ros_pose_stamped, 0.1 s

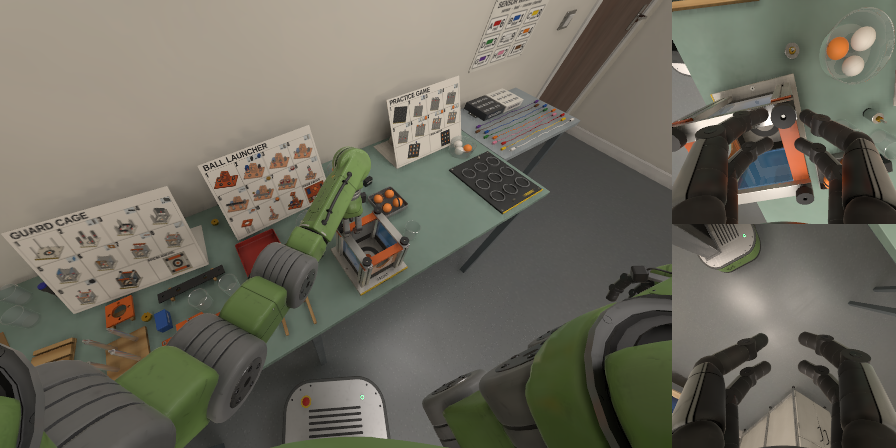R 233 -617 307, 0 0 -100, 93 -37 0, 32, tips 18 -24 146, 18 24 147, -18 24 147, -18 -24 147. L 582 -75 170, 0 0 -100, 98 20 0, 33, tips 18 24 146, 18 -25 147, -18 -20 145, -18 21 145. Base. Camera 106 -8 846, 58 -4 -81, -6 -100 0
right_pose: {position: {x: 0.2330, y: -0.6170, z: 0.3071}, orientation: {x: 0.828, y: 0.560, z: -0.002, w: 0.000}}
right_gripper: {position: 0.0325}
right_thumb: {thumb_x: 0.0182, thumb_y: -0.0245, thumb_z: 0.1463}
right_index: {index_x: 0.0184, index_y: 0.0240, index_z: 0.1470}
right_middle: {middle_x: -0.0184, middle_y: 0.0241, middle_z: 0.1465}
right_ring: {ring_x: -0.0184, ring_y: -0.0238, ring_z: 0.1465}
left_pose: {position: {x: 0.5819, y: -0.0747, z: 0.1704}, orientation: {x: -0.631, y: -0.776, z: 0.000, w: 0.001}}
left_gripper: {position: 0.0332}
left_thumb: {thumb_x: 0.0183, thumb_y: 0.0242, thumb_z: 0.1465}
left_index: {index_x: 0.0184, index_y: -0.0250, index_z: 0.1465}
left_middle: {middle_x: -0.0184, middle_y: -0.0202, middle_z: 0.1452}
left_ring: {ring_x: -0.0184, ring_y: 0.0206, ring_z: 0.1455}
base: {forward: 0.0000, left: 0.0000, turn_left: 0.000}

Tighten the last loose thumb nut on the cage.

right_pose: {position: {x: 0.2326, y: -0.6169, z: 0.3072}, orientation: {x: 0.828, y: 0.560, z: -0.002, w: 0.000}}
right_gripper: {position: 0.0327}
right_thumb: {thumb_x: 0.0178, thumb_y: -0.0242, thumb_z: 0.1462}
right_index: {index_x: 0.0184, index_y: 0.0239, index_z: 0.1470}
right_middle: {middle_x: -0.0184, middle_y: 0.0240, middle_z: 0.1465}
right_ring: {ring_x: -0.0184, ring_y: -0.0241, ring_z: 0.1466}
left_pose: {position: {x: 0.5895, y: -0.0712, z: 0.1705}, orientation: {x: -0.421, y: -0.907, z: 0.000, w: 0.001}}
left_gripper: {position: 0.0317}
left_thumb: {thumb_x: 0.0183, thumb_y: 0.0236, thumb_z: 0.1463}
left_index: {index_x: 0.0184, index_y: -0.0236, index_z: 0.1465}
left_middle: {middle_x: -0.0184, middle_y: -0.0227, middle_z: 0.1467}
left_ring: {ring_x: -0.0184, ring_y: 0.0236, ring_z: 0.1465}
